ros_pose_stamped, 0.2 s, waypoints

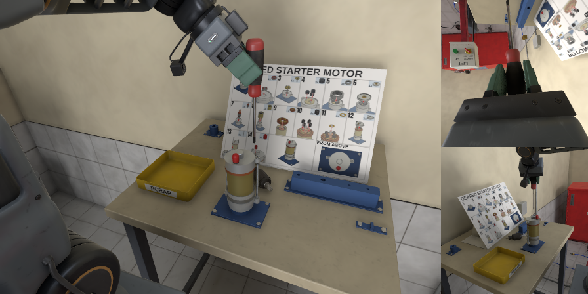R 405 -168 338, 15 -64 -75, 97 25 -2, 33. Base. Camera -63 -289 471, 80 32 -51, 34 -94 -6
pose: {position: {x: 0.4051, y: -0.1684, z: 0.3383}, orientation: {x: 0.571, y: 0.741, z: -0.222, w: 0.273}}
gripper: {position: 0.0327}
base: {forward: 0.0000, left: 0.0000, turn_left: 0.000}

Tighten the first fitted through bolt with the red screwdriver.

pose: {position: {x: 0.4022, y: -0.1780, z: 0.3283}, orientation: {x: 0.545, y: 0.761, z: -0.212, w: 0.281}}
gripper: {position: 0.0005}
base: {forward: 0.0000, left: 0.0000, turn_left: 0.001}
